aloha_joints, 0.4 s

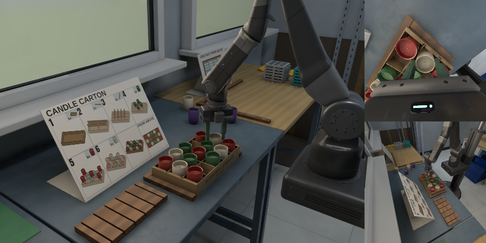R joints -13 40 106 0 34 56, 463 24 76, 0 0 -100, -69 -72 -1, 48. Torso joints 482. Base. Camera -53 966 625, 53 -74 -41, -81 -58 1
[-0.221, 0.690, 1.853, 0.004, 0.592, 0.985, 0.44, 0.482, 0.000, 0.000, 0.000]

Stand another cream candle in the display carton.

[-0.221, 0.708, 1.856, 0.003, 0.570, 0.986, 0.37, 0.482, 0.000, 0.000, 0.000]
